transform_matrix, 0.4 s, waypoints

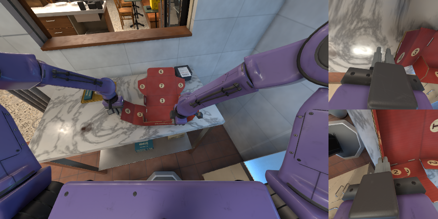R 422 -59 66, 17 16 -97, 98 5 18, 2. L 488 268 57, 0 0 -100, 6 -100 0, 14. Base. Head 0 55. Camera 122 0 611, 57 0 -82, 0 -100 0
right matrix: -0.079 0.983 0.166 0.422 0.986 0.052 0.161 -0.059 0.150 0.176 -0.973 0.066; gripper: 0.002
left matrix: 0.998 0.062 -0.004 0.488 0.062 -0.998 -0.004 0.268 -0.004 0.003 -1.000 0.057; gripper: 0.014
base: 0.000 0.000 0.000
head: -0.001 0.961

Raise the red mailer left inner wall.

right matrix: -0.081 0.982 0.169 0.422 0.987 0.056 0.149 -0.057 0.137 0.179 -0.974 0.065; gripper: 0.000
left matrix: 0.998 0.061 -0.005 0.491 0.061 -0.998 -0.003 0.211 -0.005 0.003 -1.000 0.111
